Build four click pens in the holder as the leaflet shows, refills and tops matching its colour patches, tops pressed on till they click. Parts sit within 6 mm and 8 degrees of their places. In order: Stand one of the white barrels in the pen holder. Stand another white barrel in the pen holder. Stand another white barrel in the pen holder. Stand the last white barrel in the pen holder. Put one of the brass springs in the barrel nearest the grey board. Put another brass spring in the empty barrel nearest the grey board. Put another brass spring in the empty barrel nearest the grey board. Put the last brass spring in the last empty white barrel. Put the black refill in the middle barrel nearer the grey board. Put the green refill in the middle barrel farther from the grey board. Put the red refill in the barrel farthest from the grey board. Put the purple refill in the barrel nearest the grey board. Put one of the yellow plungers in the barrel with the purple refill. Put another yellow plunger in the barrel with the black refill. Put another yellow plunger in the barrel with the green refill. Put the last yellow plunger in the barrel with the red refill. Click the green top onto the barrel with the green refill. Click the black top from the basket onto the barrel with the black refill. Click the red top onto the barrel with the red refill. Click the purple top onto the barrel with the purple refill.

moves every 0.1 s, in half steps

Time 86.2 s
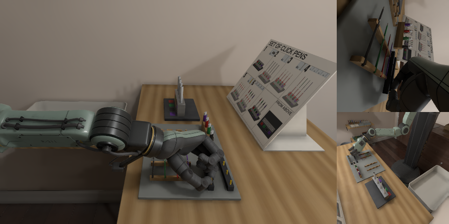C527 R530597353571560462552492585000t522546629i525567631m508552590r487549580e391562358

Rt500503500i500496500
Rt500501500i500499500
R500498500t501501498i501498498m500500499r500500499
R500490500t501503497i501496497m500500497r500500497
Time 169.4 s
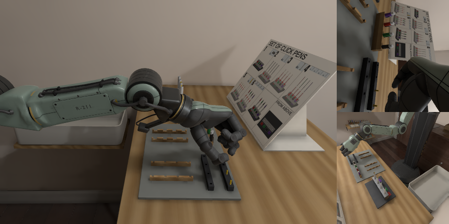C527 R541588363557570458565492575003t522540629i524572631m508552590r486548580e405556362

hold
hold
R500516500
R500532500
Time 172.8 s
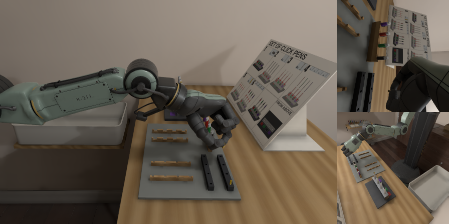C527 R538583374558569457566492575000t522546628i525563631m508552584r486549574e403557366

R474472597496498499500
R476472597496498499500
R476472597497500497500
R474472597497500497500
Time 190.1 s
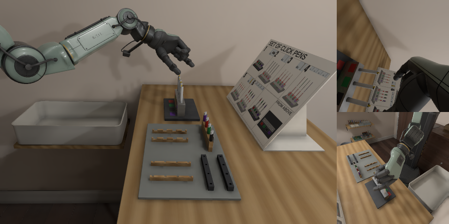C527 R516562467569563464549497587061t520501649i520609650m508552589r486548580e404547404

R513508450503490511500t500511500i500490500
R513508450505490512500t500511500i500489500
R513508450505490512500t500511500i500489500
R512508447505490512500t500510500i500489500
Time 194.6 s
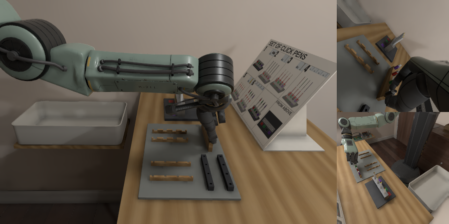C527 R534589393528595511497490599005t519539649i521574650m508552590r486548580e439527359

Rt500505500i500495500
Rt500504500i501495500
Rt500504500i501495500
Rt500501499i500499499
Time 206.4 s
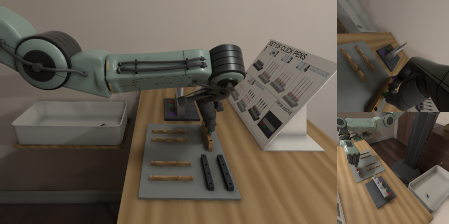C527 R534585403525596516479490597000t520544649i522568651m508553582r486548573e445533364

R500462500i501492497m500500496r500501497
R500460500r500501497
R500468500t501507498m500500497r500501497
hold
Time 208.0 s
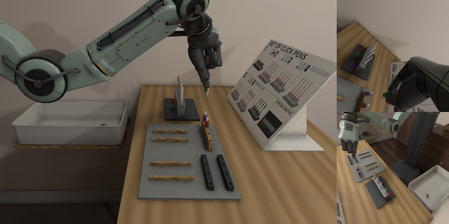C527 R529556416528596501529491595000t519543649i522568650m508554576r486551568e436544373

R484468552500536500500
R483474556498536501500
R482480561498536501500
R481486565500536500500
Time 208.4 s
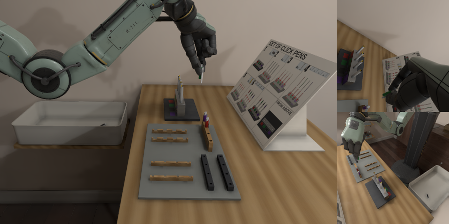C527 R526551429526596493554492584000t519543649i522568650m508554576r486551568e432546383

R479492569500538500500
R478496573498538499500
R478500575498536501500
R476502574498536501500
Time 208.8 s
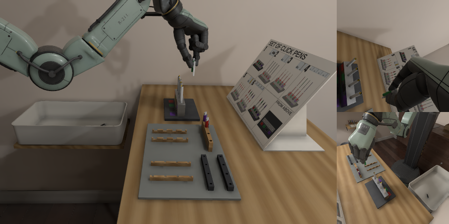C527 R521550444521597485576493565000t519543649i522568650m508554576r486551568e427547396

R476502574498536499500
R478504573498536499500
R479510571498536499500
R479520569498536499500
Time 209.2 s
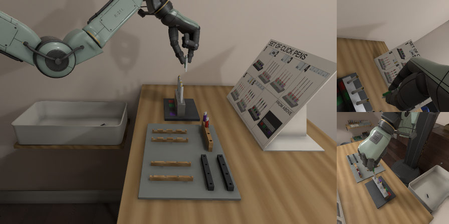C527 R516552460516596479591494541000t519543649i522568650m508554576r486551568e423543410

R481534563498534499500
R485544548500528500500
R492548529500518500500
R497538512500508500500
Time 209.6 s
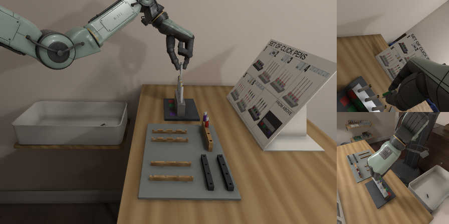C527 R513561469511596476597495524000t519543649i522568650m508554576r486551568e419539418

R499518504
hold
hold
R494502500496500491500
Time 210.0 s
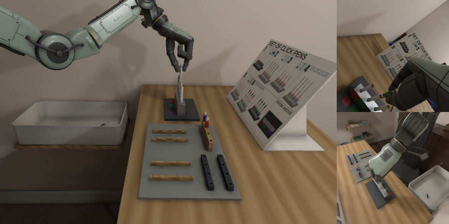C527 R513562469512596475597494523000t519543649i522568650m508554576r486551568e419540418

R489504503492500483500
R486506505490498483500
R486506505489498480500
R486508505488500474500
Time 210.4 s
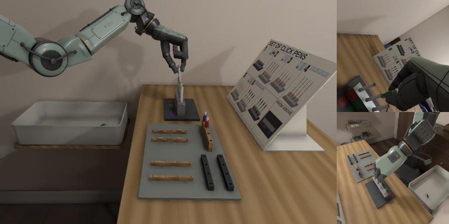C527 R511563470526591468595481525000t519543649i522568650m508554576r486551568e413545418

R486510505491498471500
R491510504495498480500t502508497i501493498r500501499
R498508499
R506504493506500500500
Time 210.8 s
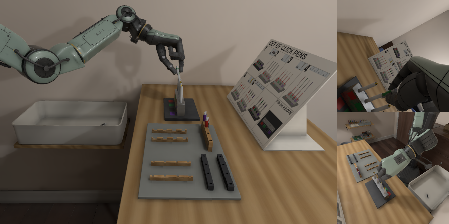C527 R510565470537587466592471526000t520544648i522568650m508554576r486552567e407551417

R511504490514500502500
R506502491516500502500
R502502492514500502500
R499502496
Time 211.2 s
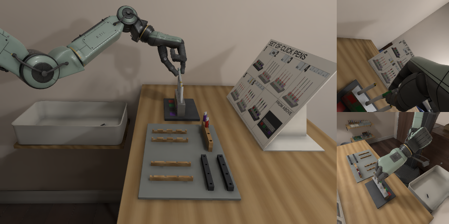C527 R511566468536590476592469523000t520544648i522568650m508554576r486552567e407553414

R498502499
R496502501
R496502499499500502500
R502498501499500510500
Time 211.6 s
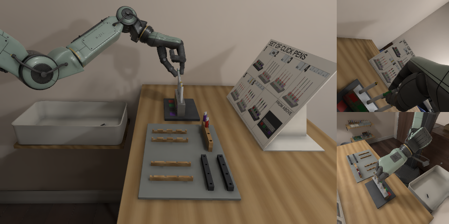C527 R510567469535591476593471523000t520544648i522568650m508554576r486552567e407553414

R510498501499500520500
R515500500499500527500
R515500500499500527500
R512500501499500520500
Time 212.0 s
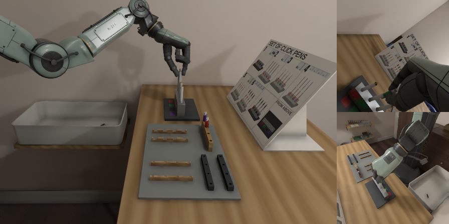C527 R512567469519595475596486523000t520544648i522568650m508554576r486552567e414545416

R506502502500500515500
R502502501500500508500
hold
hold
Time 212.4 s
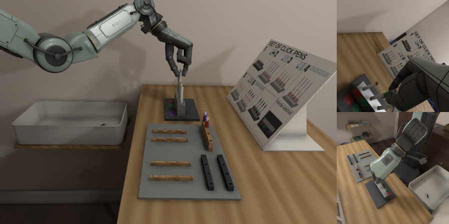C527 R513567469513596474597494523000t520544648i522568650m508554576r486552567e417542418

hold
R501504498t501510497i502489496
R501508498i502488496
R500512500t501511497
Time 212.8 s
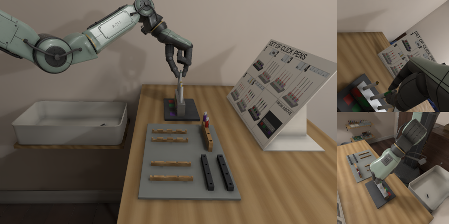C527 R513568469513596474597493523000t520544648i522568650m508554576r486552567e417542417

R500512500
R500510500502500501500
R499512498
R499512498499500502500
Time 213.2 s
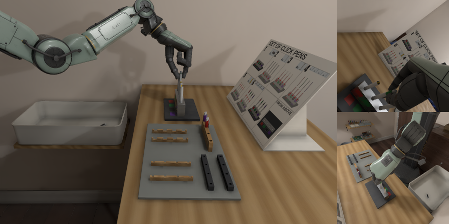C527 R513569469513596475597493523000t519544648i522568650m508554576r486552567e417543417

R500510500
R500504500
R500500500
R500498500
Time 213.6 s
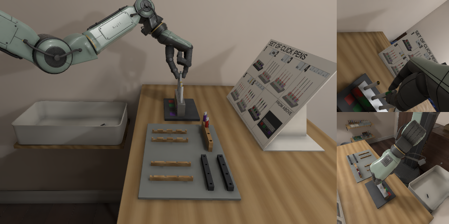C527 R513569469512596475597494523000t519544648i522568650m508554576r486552567e417542417

R500494500
hold
hold
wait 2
R501502498
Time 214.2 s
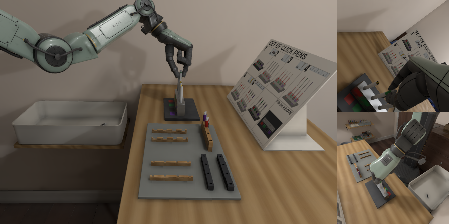C527 R513568469512596475597494523000t519544648i522568650m508554576r486552567e417542417

R501504498
R498504499
hold
hold
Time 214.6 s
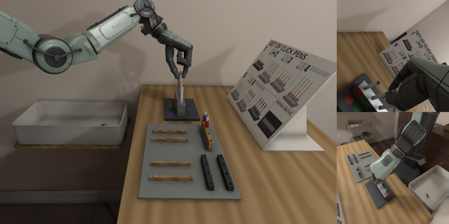C527 R513569469512596475597494523000t519544648i522568650m508554576r486552567e417542417

hold
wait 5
Rt501510497i501490497
Rt501505499i501496499
Rt500499500i500500499
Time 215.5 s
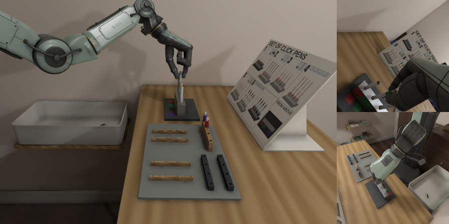C527 R513569469512596475597494523000t519544648i522568650m508554576r486552567e417542417

Ri500501500
Rt500499500
Ri500501500
Rt500498500i500501500
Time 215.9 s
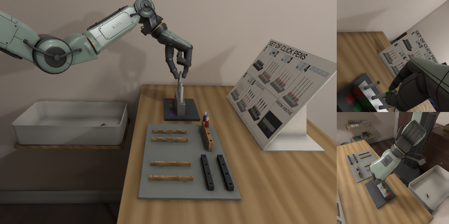C527 R513569469512596475597494523001t519542649i522570650m508554576r486552567e417542417

Rt500494500i499506500m500500502r500499502
Rm500501505r500498506
Rt500497500i499504500m500499508r500499507
Rm500499504r500499507
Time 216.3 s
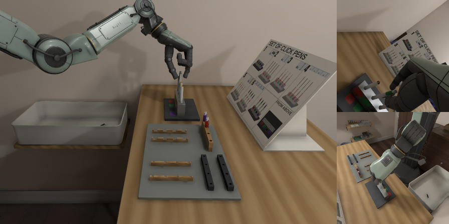C527 R513569469512596475597494523009t519537649i521576650m509553583r486550573e417542417

R500486500m500497506r500499506
R500466500m499498505r500499505
R495450503
R488444505m500501502
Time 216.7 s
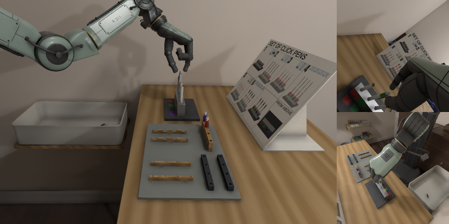C527 R512561469512596475597494523007t519537649i521576650m508551588r486549579e418541418

R481444507m500501502
R478454511m500501502
R483470508
R493488504
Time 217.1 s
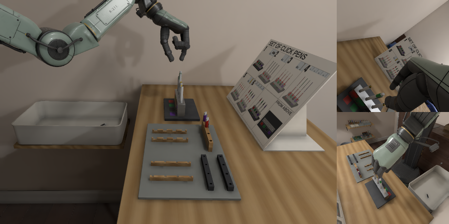C527 R508553471512596475597494523008t519537649i521576650m508552590r486549579e418538421

hold
hold
hold
Rt500498501i499504501
Rt500485503i499518503
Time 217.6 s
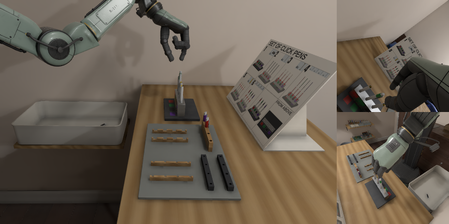C527 R508553471512596475597494523009t519536649i520577651m508552590r486549579e418538421

Rt500468502i499534501
Rt500458499i499540497
Rt500466496i500530495
Rt501481496
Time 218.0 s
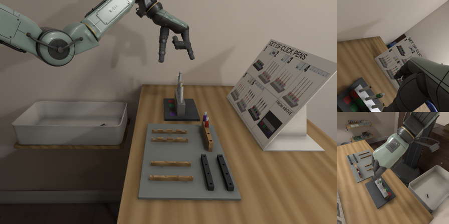C527 R508553471512596475597494523073t519494649i519621650m508552590r486549579e418538421

hold
hold
hold
hold
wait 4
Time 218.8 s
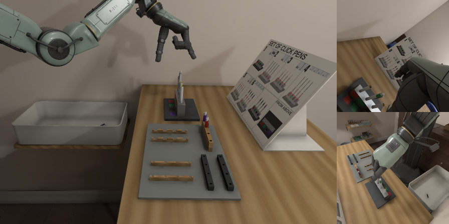C527 R508553471512596475597494523081t520487647i520623649m508552590r486549579e418538421

R481506507499486502500t500508501i500496501
R462512517501472504500t500511501i500493501
R453516521500466506500t500513501i500491500
R453516521500464506500t500511500i500494499
